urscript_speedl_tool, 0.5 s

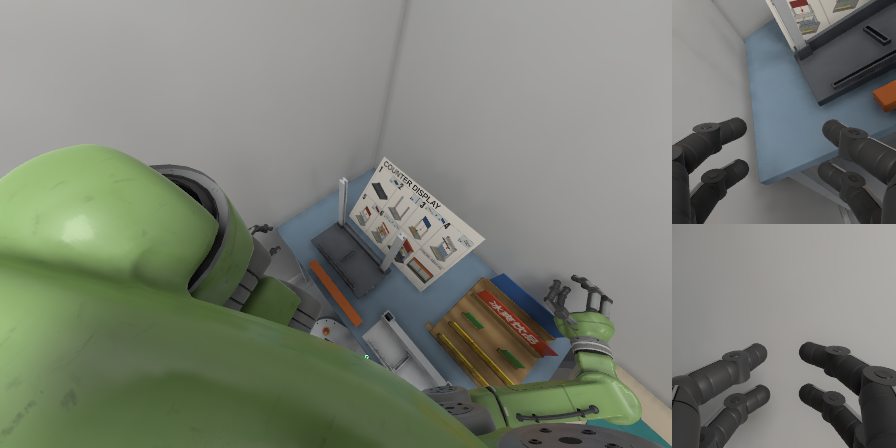R 627 601 149, 39 20 90, 42 -91 2, 23, tips 18 -20 146, 18 20 147, -18 20 147, -18 -20 147. L -232 716 339, 62 52 59, 35 49 -80, 57, tips 19 36 146, 18 -36 146, -18 -36 147, -18 36 146. Base. Camera 843, 0 87 49, 100 0 0

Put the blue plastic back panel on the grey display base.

speedl(in_tool([-0.049, -0.032, -0.024, 0.65, 0.13, -0.19]), a=5) # right
rq_move(207) # right
set_thumb([0.000, 0.000, 0.000]) # right
set_index([0.000, 0.000, 0.000]) # right
set_middle([0.000, 0.000, 0.000]) # right
set_ring([0.000, 0.000, 0.000]) # right
speedl(in_tool([0.001, 0.000, 0.000, 0.00, 0.00, 0.00]), a=5) # left
rq_move(140) # left
set_thumb([0.000, 0.000, 0.000]) # left
set_index([0.000, 0.000, 0.000]) # left
set_middle([0.000, 0.000, 0.000]) # left
set_ring([0.000, 0.000, 0.000]) # left
set_base([0.000, 0.000, 0.000])
